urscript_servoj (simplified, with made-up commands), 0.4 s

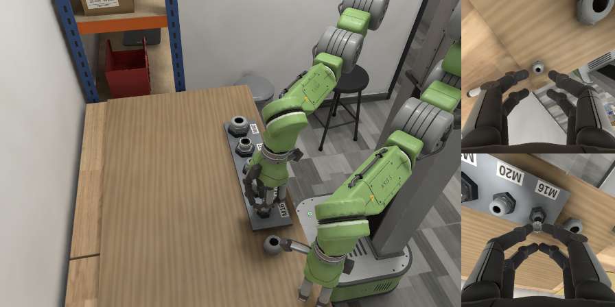R joints -47 49 14 34 142 108 80, 526 262 90, 15 6 -99, -39 92 0, 12, tips 18 -15 147, 18 13 147, -18 8 144, -18 -7 144. L joints 37 -3 79 21 41 -119 60, 458 480 62, -1 -1 -100, -55 -83 1, 30, tips 19 23 146, 18 -23 147, -18 -23 147, -18 23 147. Torso joints 775. Base. Camera 709 789 832, -14 -68 -72, -98 19 1
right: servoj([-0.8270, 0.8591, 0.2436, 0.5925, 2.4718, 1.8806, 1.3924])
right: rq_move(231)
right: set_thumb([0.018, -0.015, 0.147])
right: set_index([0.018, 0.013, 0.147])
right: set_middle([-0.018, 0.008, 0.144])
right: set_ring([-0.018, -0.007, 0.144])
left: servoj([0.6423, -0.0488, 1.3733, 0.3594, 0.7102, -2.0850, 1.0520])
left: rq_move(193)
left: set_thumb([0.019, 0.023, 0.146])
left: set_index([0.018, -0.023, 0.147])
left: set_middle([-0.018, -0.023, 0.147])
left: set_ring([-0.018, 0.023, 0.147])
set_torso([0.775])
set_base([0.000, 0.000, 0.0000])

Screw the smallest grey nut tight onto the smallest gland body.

right: servoj([-0.8262, 0.8569, 0.2438, 0.5933, 2.4738, 1.8789, 1.3928])
right: rq_move(255)
right: set_thumb([0.018, -0.009, 0.145])
right: set_index([0.018, 0.004, 0.143])
right: set_middle([-0.018, 0.007, 0.144])
left: servoj([0.6415, -0.0530, 1.3633, 0.3667, 0.7004, -2.0709, 1.0409])
left: rq_move(192)
left: set_thumb([0.019, 0.024, 0.146])
left: set_index([0.018, -0.024, 0.146])
left: set_middle([-0.018, -0.023, 0.146])
set_base([0.000, 0.000, 0.0002])
